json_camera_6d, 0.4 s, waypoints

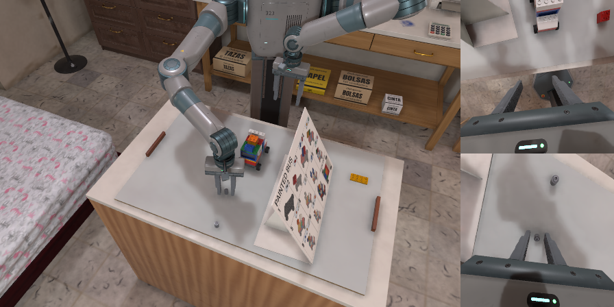R -15 137 1194, 2 66 75, -99 -6 8, 38. L 227 -219 1311, 2 66 75, -91 -29 28, 80. Base. Camera 1876, -2 -66 -75
{"right": {"position": [-0.015, 0.137, 1.194], "rotation": [-0.101, 0.746, -0.658, -0.995, -0.061, 0.083], "gripper": 0.038}, "left": {"position": [0.227, -0.219, 1.311], "rotation": [-0.406, 0.689, -0.600, -0.913, -0.291, 0.285], "gripper": 0.080}, "base": [0.000, 0.000, 0.000]}

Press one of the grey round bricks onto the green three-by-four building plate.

{"right": {"position": [-0.015, 0.137, 1.194], "rotation": [-0.096, 0.747, -0.657, -0.995, -0.057, 0.081], "gripper": 0.000}, "left": {"position": [0.227, -0.219, 1.311], "rotation": [-0.407, 0.689, -0.599, -0.913, -0.291, 0.286], "gripper": 0.080}, "base": [0.000, 0.000, 0.000]}
